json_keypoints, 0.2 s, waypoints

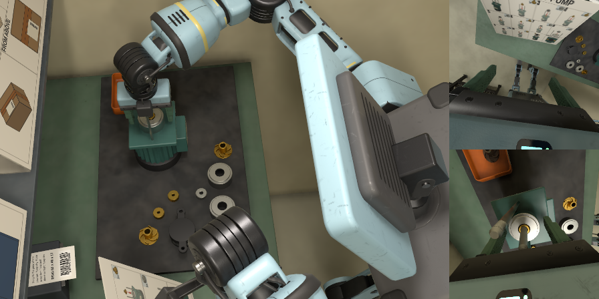R 510 -460 161, -2 -10 -99, -99 16 1, 77. L 442 121 460, 0 0 -100, 0 -100 0, 110. Base. Camera 488 421 1337, -9 -54 -84, -98 22 -4
{"right": {"points": [512.6, -448.0, 280.8, 557.9, -468.0, 161.2, 461.8, -452.4, 161.8]}, "left": {"points": [442.2, 121.5, 579.7, 442.1, 56.2, 459.8, 441.9, 186.2, 459.5]}, "base": [0.0, 0.0, 0.000]}

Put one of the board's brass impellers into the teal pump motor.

{"right": {"points": [512.6, -448.1, 303.2, 558.0, -468.2, 183.6, 461.9, -452.4, 184.2]}, "left": {"points": [442.1, 121.5, 579.7, 442.1, 56.2, 459.9, 441.9, 186.2, 459.6]}, "base": [-0.2, 0.2, 0.000]}
